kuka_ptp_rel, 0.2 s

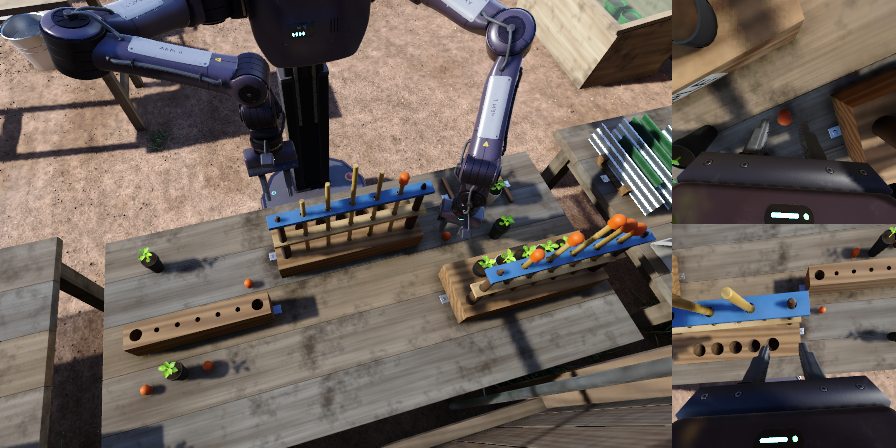R joints 109 49 -113 130 -72 -16 -11, 430 -168 1013, 34 0 -94, 0 -100 -1, 41. L joints 85 34 -127 69 -51 10 -81, 540 292 799, -1 0 -100, -50 -87 0, 42. Torso joints 790. Base. Camera 943 -172 1780, -46 13 -88, 26 97 1

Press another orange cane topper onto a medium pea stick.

L: PTP_REL {A1 -0.55, A2 0.14, A3 -0.13, A4 -0.05, A5 0.77, A6 -0.26, A7 -0.41}
